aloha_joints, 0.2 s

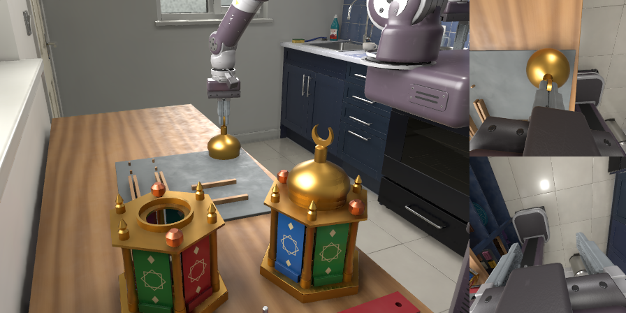R joints 13 2 18 125 0 34 -13, 330 -248 328, 0 0 -100, 0 -100 0, 94. L joints 18 63 20 54 0 43 -33, 552 348 120, 1 0 -100, -25 -97 0, 5. Torso joints 857. Base. Camera -482 730 464, 85 -35 -39, -38 -93 0
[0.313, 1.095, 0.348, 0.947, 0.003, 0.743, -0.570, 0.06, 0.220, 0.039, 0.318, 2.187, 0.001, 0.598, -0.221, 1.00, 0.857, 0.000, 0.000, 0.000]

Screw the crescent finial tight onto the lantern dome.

[0.313, 1.138, 0.340, 0.917, 0.002, 0.741, -0.576, 0.00, 0.216, 0.043, 0.318, 2.182, -0.001, 0.600, -0.215, 1.00, 0.857, 0.000, 0.000, 0.000]
